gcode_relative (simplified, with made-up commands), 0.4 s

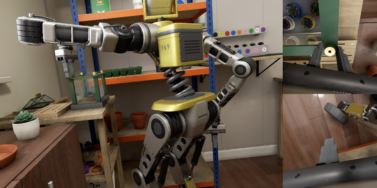R -24 -270 528, -9 11 -99, 64 77 3, 0. L 336 353 1006, 0 0 -100, -64 76 0, 31. Base. Camera -625 618 1033, 81 -57 -17, -59 -80 -10

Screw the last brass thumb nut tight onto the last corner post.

T1 G91 G1 X0.0 Y0.0 Z0.0 A0.0 B0.0 C0.0 S0.3
T2 G91 G1 X0.2 Y0.0 Z0.5 A0.0 B-0.1 C47.2 S30.8
